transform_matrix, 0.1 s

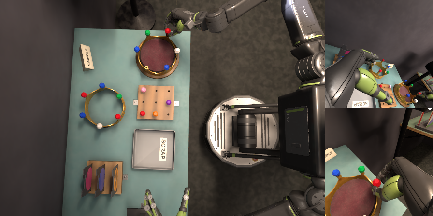R 549 -399 136, 49 28 -83, 50 -87 0, 8, tips 15 31 124, 15 63 125, 7 45 62, -10 42 56, -22 42 51. L 550 192 323, 7 -95 -30, -100 -7 -1, 96, tips 15 12 123, 21 -106 124, 4 -106 125, -13 -107 122, -28 -104 102. Camera 568 6 1053, 0 -10 -100, -100 -1 0
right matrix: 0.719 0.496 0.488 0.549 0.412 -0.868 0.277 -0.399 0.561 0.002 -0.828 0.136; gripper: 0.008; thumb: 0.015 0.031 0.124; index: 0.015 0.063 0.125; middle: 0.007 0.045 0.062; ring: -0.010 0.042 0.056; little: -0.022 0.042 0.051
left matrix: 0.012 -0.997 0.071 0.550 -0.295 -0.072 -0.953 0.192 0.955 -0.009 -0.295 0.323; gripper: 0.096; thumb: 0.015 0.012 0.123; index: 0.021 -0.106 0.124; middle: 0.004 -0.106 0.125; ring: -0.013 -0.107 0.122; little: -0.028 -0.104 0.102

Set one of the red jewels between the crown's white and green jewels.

right matrix: 0.718 0.496 0.489 0.548 0.411 -0.868 0.277 -0.399 0.562 0.003 -0.827 0.126; gripper: 0.000; thumb: 0.017 0.047 0.119; index: 0.018 0.047 0.120; ring: -0.011 0.042 0.056
left matrix: 0.013 -0.997 0.071 0.549 -0.295 -0.072 -0.953 0.191 0.955 -0.008 -0.295 0.324
